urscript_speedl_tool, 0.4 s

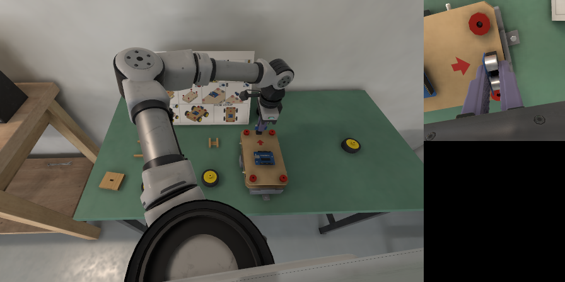R 186 527 448, 0 100 0, 0 0 100, 12. Base. Head -7 54. Camera 634, 0 81 58, 100 0 0

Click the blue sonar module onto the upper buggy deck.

speedl(in_tool([0.000, 0.000, 0.019, 0.00, 0.00, 0.00]), a=5)
rq_move(255)
set_base([0.000, 0.000, 0.000])
set_head([0.00, 0.00])
